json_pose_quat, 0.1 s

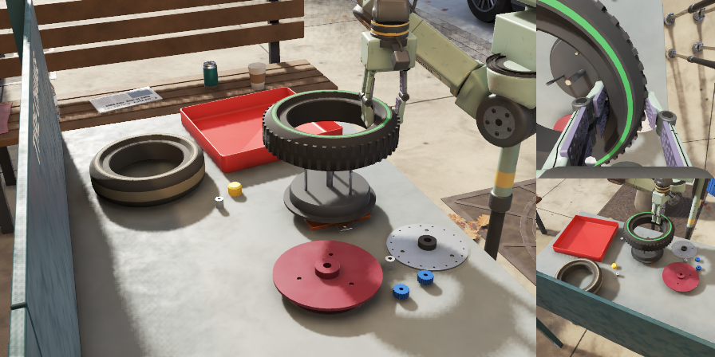R 522 13 1073, 1 0 -100, -98 20 -1, 44. Camera 1036 962 1547, -25 -83 -49, -95 31 -4
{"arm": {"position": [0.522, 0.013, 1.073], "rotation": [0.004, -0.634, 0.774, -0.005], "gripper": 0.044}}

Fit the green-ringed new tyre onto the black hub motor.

{"arm": {"position": [0.522, 0.012, 1.055], "rotation": [0.012, -0.633, 0.774, -0.014], "gripper": 0.034}}
